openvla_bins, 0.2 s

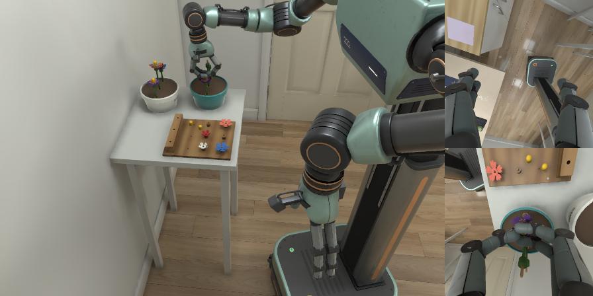R -56 -264 1397, 16 72 67, -98 3 20, 0, tips 0 -7 129, 12 3 129, -12 3 130. L 157 158 688, 3 72 69, -19 -68 71, 126, tips 0 75 145, 12 -74 147, -12 -74 147. Base. Camera 931, -2 -72 -69

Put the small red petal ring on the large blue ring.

127 125 126 128 128 128 0 128 128 128 128 128 128 128 128 128 128 128 128 128 128 128 255 128 128 128 128 128 128 128 128 128 128 128 128
